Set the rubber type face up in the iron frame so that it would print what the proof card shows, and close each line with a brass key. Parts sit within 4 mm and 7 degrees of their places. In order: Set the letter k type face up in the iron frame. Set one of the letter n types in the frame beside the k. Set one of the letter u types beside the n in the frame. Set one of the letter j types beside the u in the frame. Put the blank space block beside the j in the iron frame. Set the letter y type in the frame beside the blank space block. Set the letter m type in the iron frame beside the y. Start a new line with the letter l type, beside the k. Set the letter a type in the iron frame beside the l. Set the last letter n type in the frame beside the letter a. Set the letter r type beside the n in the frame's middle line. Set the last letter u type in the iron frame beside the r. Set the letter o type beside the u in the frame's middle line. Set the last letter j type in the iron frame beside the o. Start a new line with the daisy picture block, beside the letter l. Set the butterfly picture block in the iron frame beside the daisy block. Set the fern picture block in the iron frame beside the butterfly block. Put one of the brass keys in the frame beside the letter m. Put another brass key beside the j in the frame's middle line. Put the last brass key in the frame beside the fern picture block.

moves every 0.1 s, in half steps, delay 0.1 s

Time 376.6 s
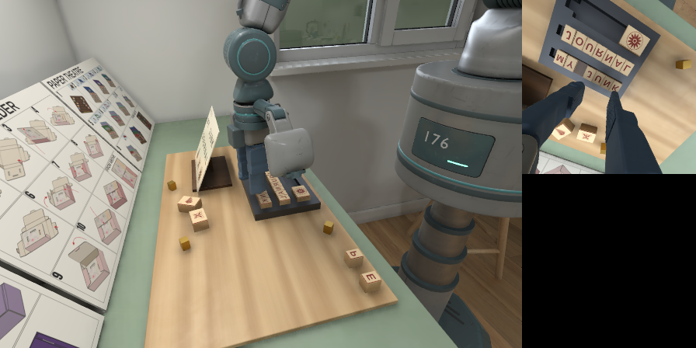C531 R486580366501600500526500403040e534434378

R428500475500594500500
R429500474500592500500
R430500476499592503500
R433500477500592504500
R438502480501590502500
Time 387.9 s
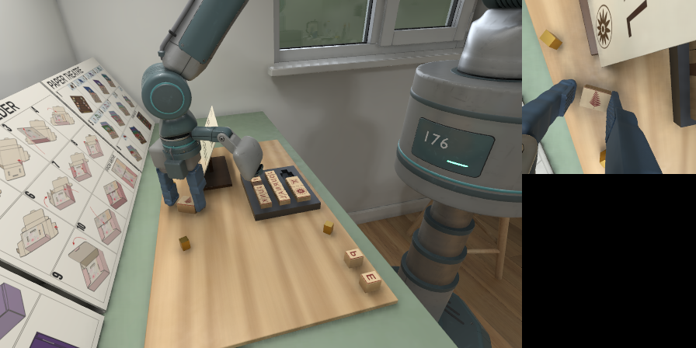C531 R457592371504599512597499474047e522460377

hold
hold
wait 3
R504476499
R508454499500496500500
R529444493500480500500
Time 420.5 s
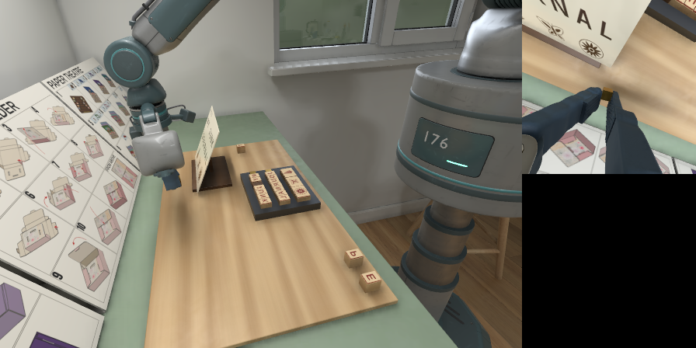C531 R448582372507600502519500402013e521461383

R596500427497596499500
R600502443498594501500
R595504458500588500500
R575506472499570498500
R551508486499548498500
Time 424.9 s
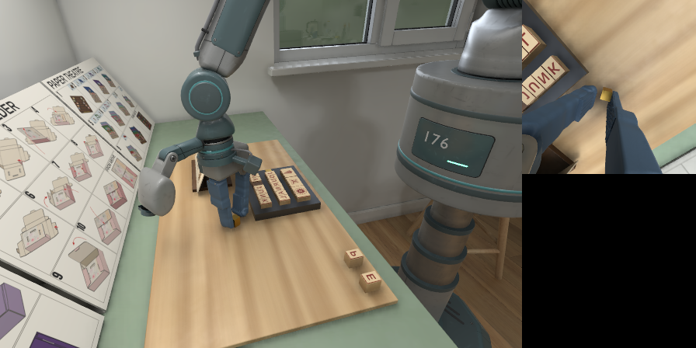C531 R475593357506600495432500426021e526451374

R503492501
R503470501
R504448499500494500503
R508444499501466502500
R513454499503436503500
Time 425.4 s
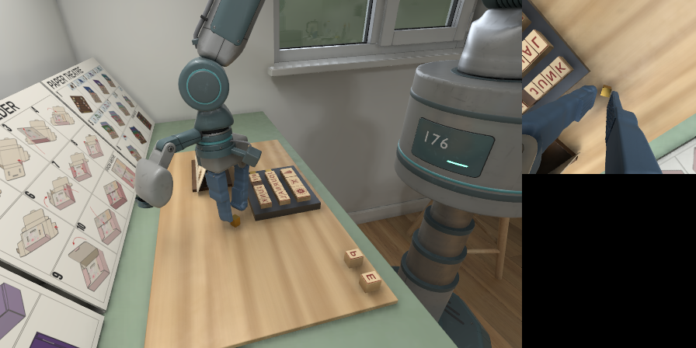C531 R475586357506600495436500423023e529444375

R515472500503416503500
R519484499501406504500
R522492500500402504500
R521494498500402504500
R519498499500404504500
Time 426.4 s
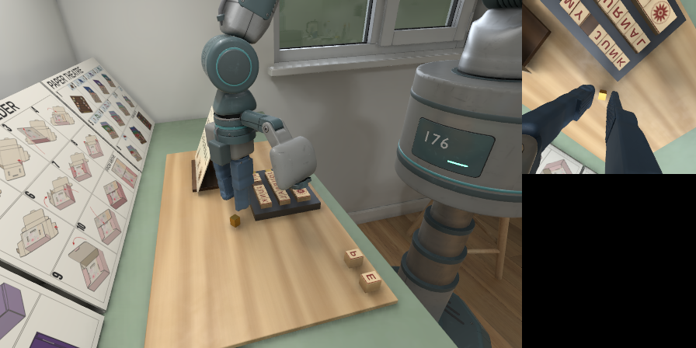C531 R482582357501600500572499431024e533438372

hold
hold
hold
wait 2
R503514503500498500500
R504532505500496500500
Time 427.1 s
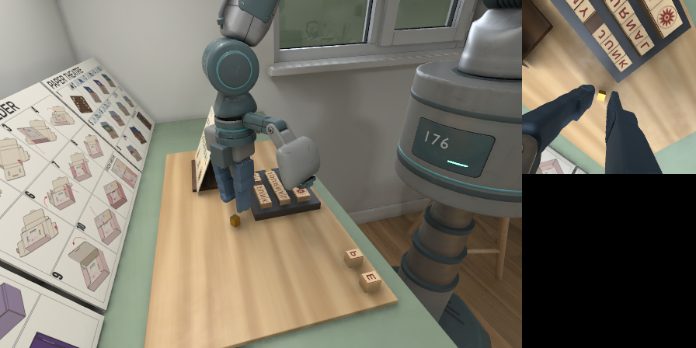C531 R482583357501600500573499432024e532439372

R502542506
R499538503
R497524503
R498510505
hold
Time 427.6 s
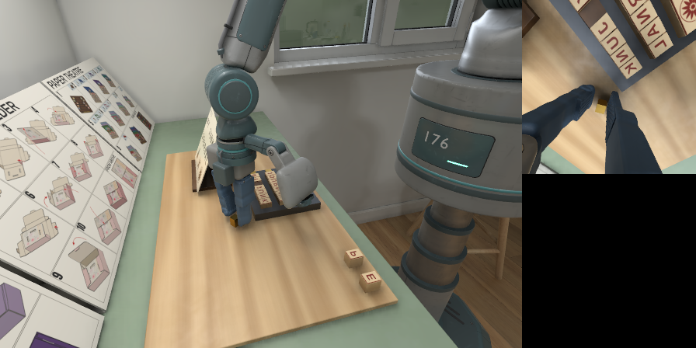C531 R482592358502600500575499433024e529446372

hold
R502498499
R502498499501500502483
hold
hold
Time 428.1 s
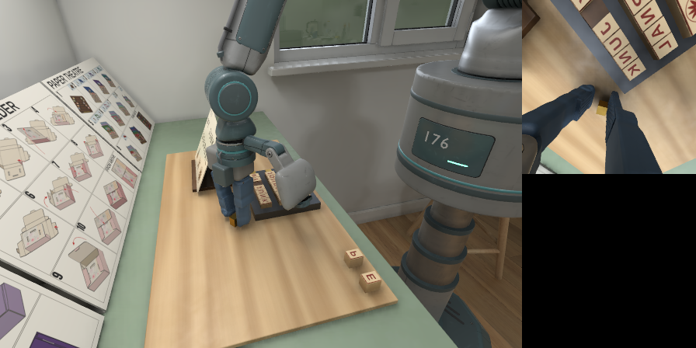C531 R482593358501600500575500433015e529446372

hold
hold
hold
R503472501
R507446506499496498500
R523442536499476496500
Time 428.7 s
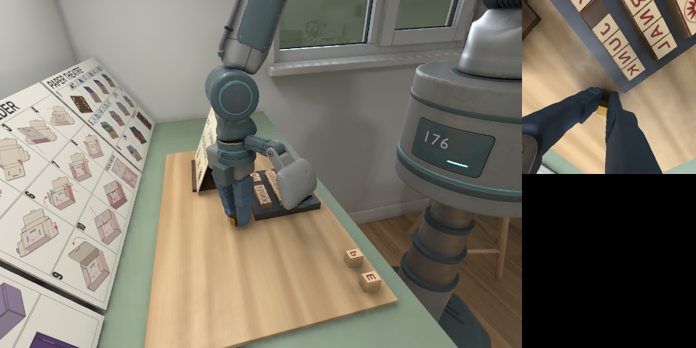C531 R482589358501600500575500434013e531441373

R541456570495456493500
R552472593494446491500
R557486604496444491500
R560498607499444492500
R560502607501446491500
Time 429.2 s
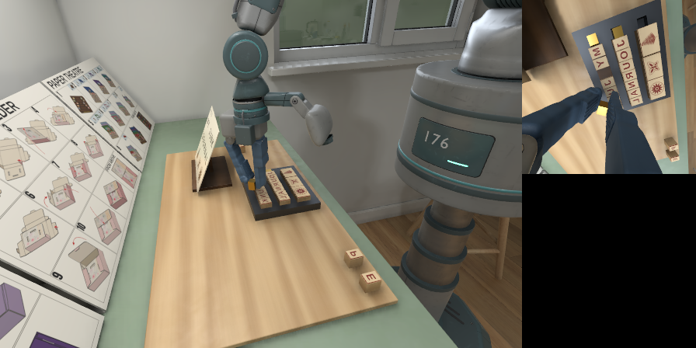C531 R494581380507600497596492472013e534431389

R559504604503446490500
R555504599503448490500
R544508577503456492500
R532508554504466494500
R517506527503480497500
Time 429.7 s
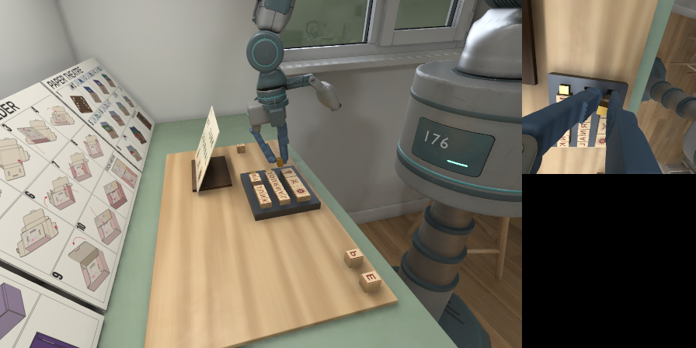C531 R507583405515599501597485517013e534431402

R508504510
R503500503502498499500
hold
hold
R502498499
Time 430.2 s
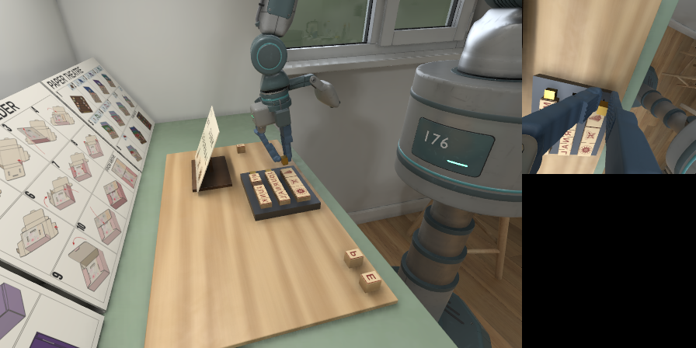C531 R508584407516599503596483523013e534431403

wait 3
R503506497
R503514492
R503514490
R503512492
R502510495
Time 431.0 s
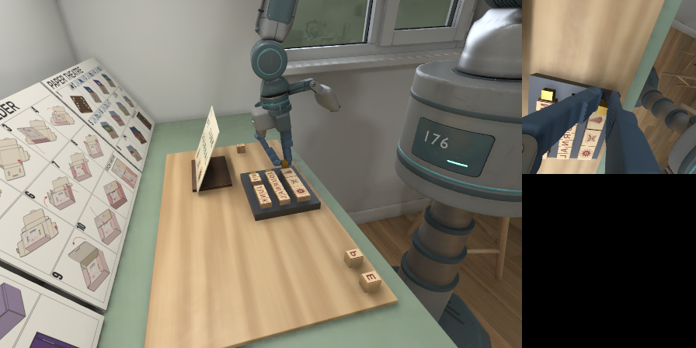C531 R508587406516599504596483523013e532434402

R501506497
R499502498
R497500499
R499500498498500505500
R503498501498500512500
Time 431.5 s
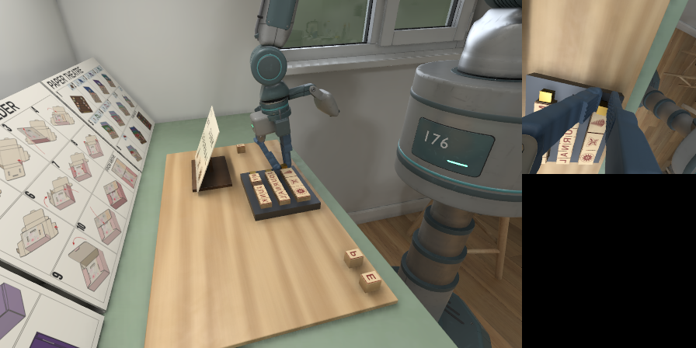C531 R508589405516599503596483523013e531435402

hold
hold
hold
hold
R506498500498500501510
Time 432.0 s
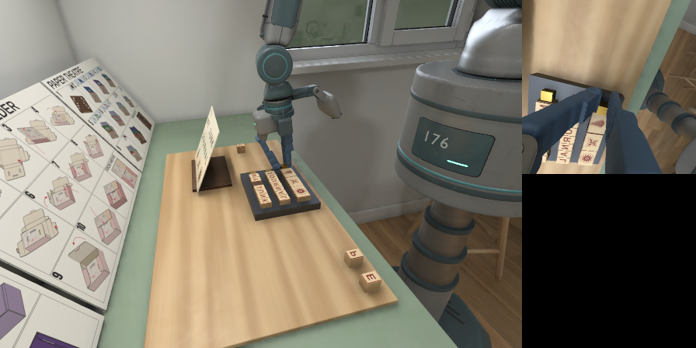C531 R508589406512599503597488523013e532434402

R509496501498500501507
R507496501
hold
hold
hold
hold
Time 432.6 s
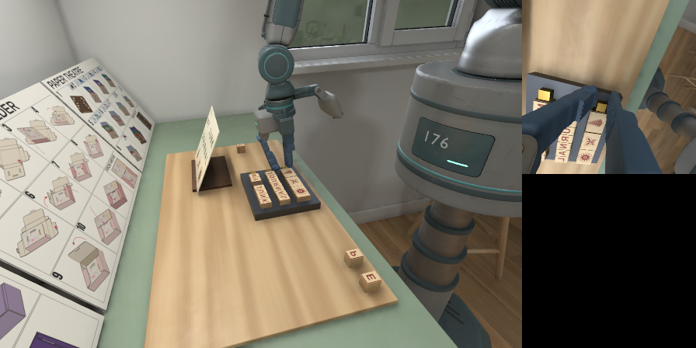C531 R509589406511599502597488523020e532434403

R504472500
R506442500500500500540
R507416497501500502540
R508400493501500502540
R509390479499500503540
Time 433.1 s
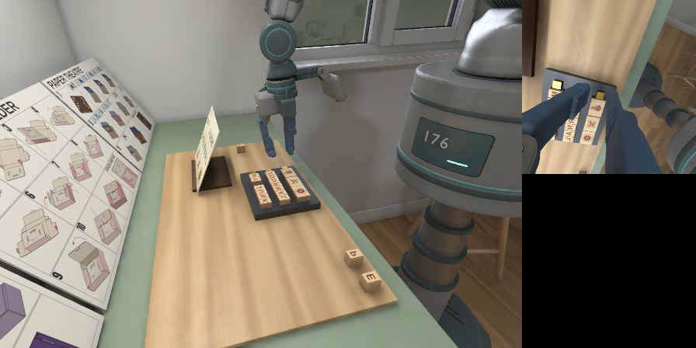C531 R509572405510599502597490523057e542421402

R513396462500500504533
R519434434499500507500
R522478414497500510500
R517508420497500508500
R514516443496500506500
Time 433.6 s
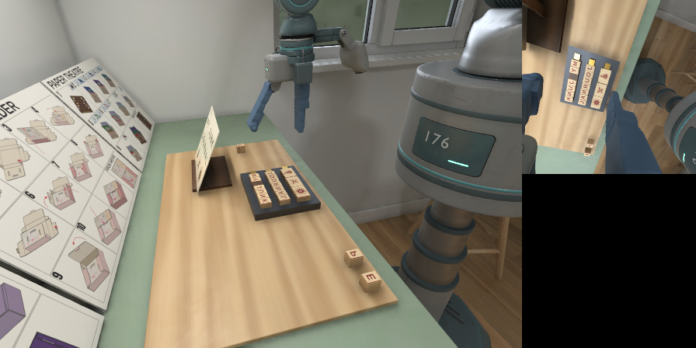C531 R513559389503600501597497523090e554409392

R508514471
hold
R504500499498500501500
hold
hold
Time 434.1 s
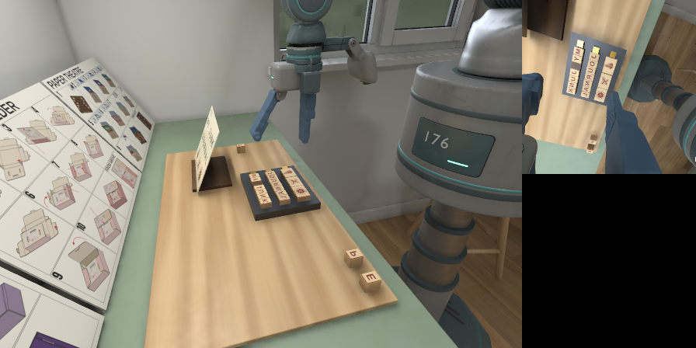C531 R514561385501600500597499523090e554410390

hold
hold
R502498499
hold
hold
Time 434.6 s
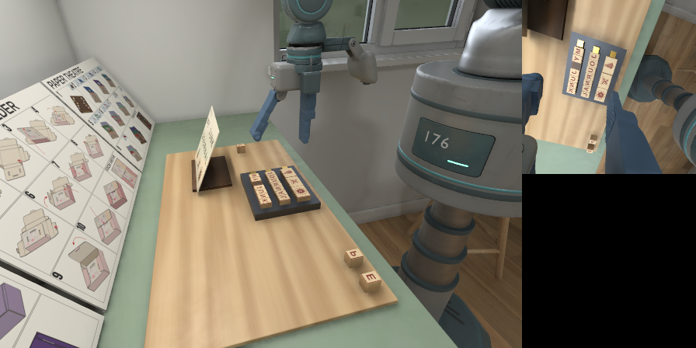C531 R514561385501600500597499523090e553410390

hold
hold
hold
hold
hold
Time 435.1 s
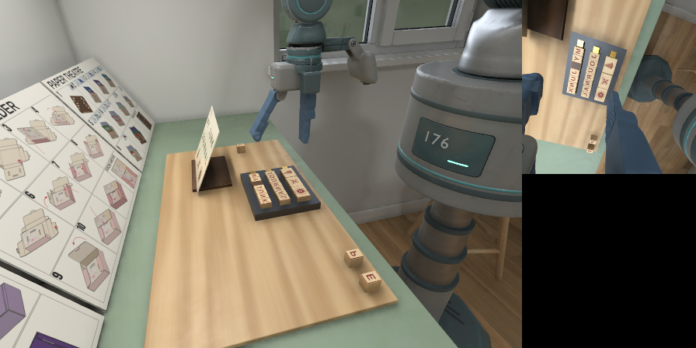C531 R514561385501600500597499523090e553410390

done
